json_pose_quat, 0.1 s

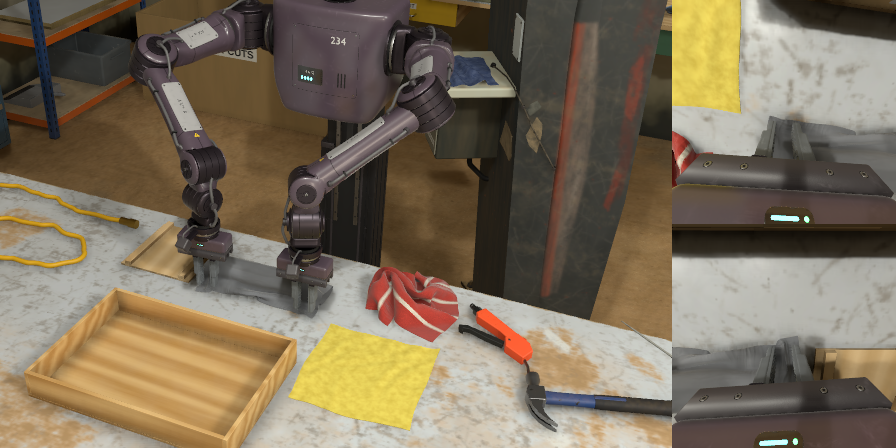R 520 -115 26, 0 0 -100, 8 -100 0, 22. L 514 117 25, 0 0 -100, 3 -100 0, 22. Base. Camera 1834 669 1114, -80 -29 -53, -37 93 3
{"right": {"position": [0.520, -0.115, 0.026], "rotation": [0.001, -0.999, -0.042, 0.000], "gripper": 0.022}, "left": {"position": [0.514, 0.117, 0.025], "rotation": [0.001, -1.000, -0.013, 0.001], "gripper": 0.022}, "base": [0.000, 0.000, 0.000]}

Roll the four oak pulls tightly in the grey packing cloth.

{"right": {"position": [0.521, -0.115, 0.053]}, "left": {"position": [0.515, 0.117, 0.052]}}
